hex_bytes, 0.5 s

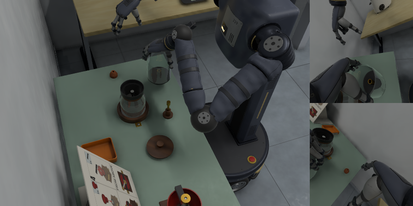R -107 895 1155, 0 100 0, -84 0 -55, 96, tips 15 -12 123, 24 106 124, 7 107 125, -10 40 66, -21 39 60. L 28 948 1008, 0 100 0, 80 0 -60, 96, tips 15 11 123, 21 -106 124, 3 -104 126, -12 -100 122, -28 -100 105. Camera 1107, 1 77 63, 100 -1 0

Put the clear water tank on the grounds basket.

8008008008008008000008008008008008008008008008008008008008008008006417D13008008008001C9800800800800800800800800800800800800800800800
